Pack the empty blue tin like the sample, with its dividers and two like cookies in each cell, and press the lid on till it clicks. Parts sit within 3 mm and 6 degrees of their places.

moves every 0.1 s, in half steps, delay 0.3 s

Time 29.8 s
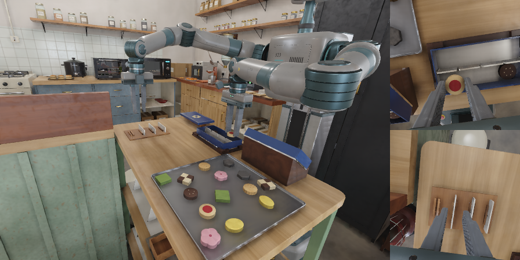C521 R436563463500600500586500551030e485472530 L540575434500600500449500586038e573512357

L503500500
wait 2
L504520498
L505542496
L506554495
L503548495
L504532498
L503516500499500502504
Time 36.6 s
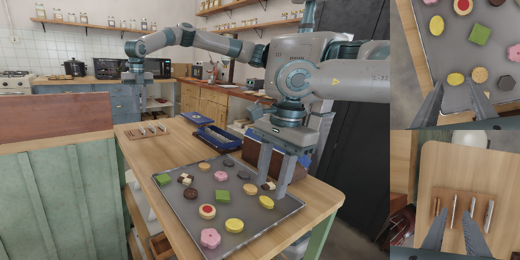C521 R436563463500600500586500551030e485472530 L547577345500600500453500588046e630505328

L500498503
L499498504
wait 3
L500518503499502502500
L500538503
L500550503
L502546501500502500500
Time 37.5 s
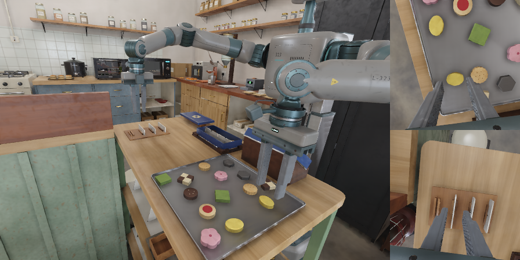C521 R436563463500600500586500551030e485472530 L547577346500600500453500588046e630505328

L502530501
hold
hold
L500498503
L500498503500500500491
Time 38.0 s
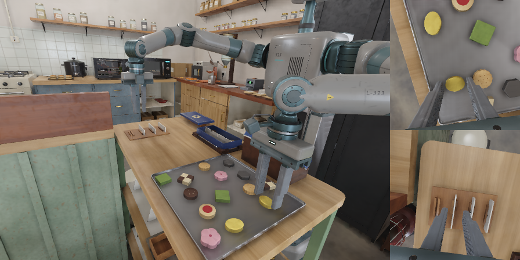C521 R436563463500600500586500551030e485472530 L547585346500600500455500589046e630509328

hold
hold
hold
hold
hold
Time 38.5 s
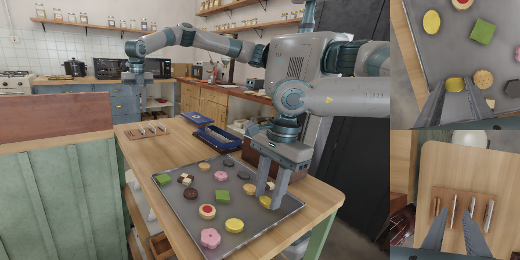C521 R436563463500600500586500551030e485472530 L547585346500600500455500589039e630509328

L502482501
L499466504
L497436515
L493418534
L484428569500498500500
L475450602e443484509
L469476628e420496517
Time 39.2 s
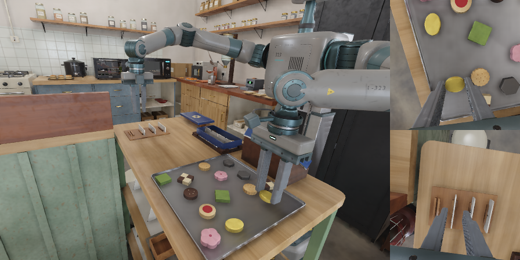C521 R436563463500600500586500551030e485472530 L546580347500600500455500589039e630507328

L467490638498498499500e412504521
L466496642500496500500e402506529
L466498642
L466498642
L466498642501498498500
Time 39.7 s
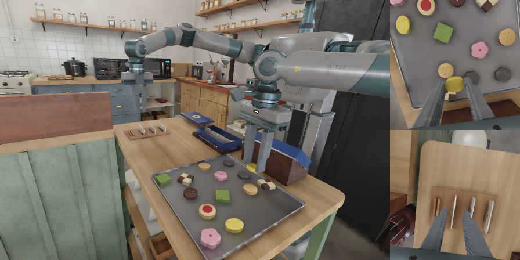C521 R436563463500600500586500551030e485473530 L541572368500600500453500589039e620505330

L468498644501498498500
L471498643
L475498644502498501500
L480498644502498501500
L484498645502498501500e398510575
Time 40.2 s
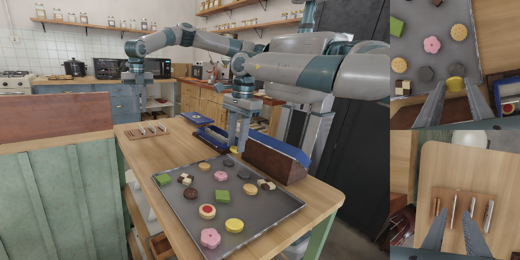C521 R436563463500600500586500551030e485472530 L535572393500600500452501588039e599506338

L486498646500496500500e397504582
L490498644e400504587
L494500645
L498500640502498501500
L499504631502498501500
